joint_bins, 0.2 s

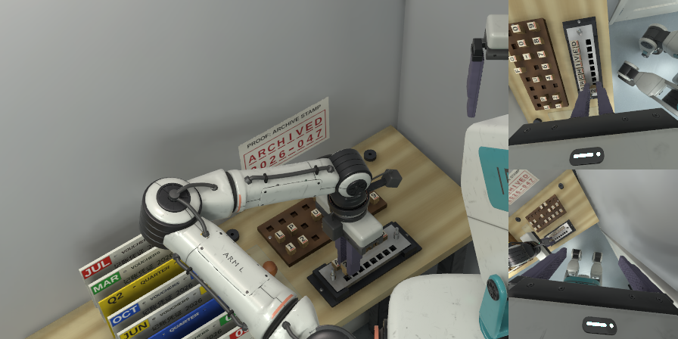R joints 145 0 -119 52 149 -107 46, 439 -32 1188, 0 0 -100, 0 -100 0, 128. L joints 116 53 -119 123 99 -76 14, 375 223 843, 0 0 -100, -77 -64 0, 16. Torso joints 269. Camera -490 200 2149, 63 13 -76, 10 -99 -9

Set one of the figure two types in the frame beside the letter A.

128 128 128 129 128 128 128 255 126 127 127 130 126 130 131 0 128
